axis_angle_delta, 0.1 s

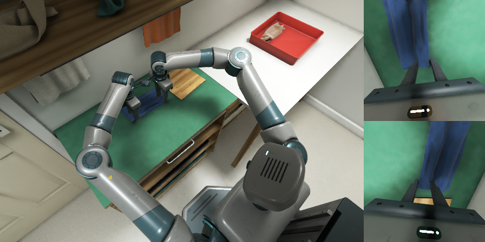R 705 -121 39, 5 0 -100, 100 0 5, 42. L 716 57 39, 5 0 -100, -100 0 -5, 42. Base. Camera 131 260 903, 38 -35 -85, -67 -74 0

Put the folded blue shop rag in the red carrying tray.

right position: -0.2 0.0 -1.2; rotation: -0.01 -1.00 -0.04 0.9
left position: -0.3 -0.1 -1.2; rotation: 0.11 -0.99 -0.01 0.8
base: 0.0 0.0 0.0
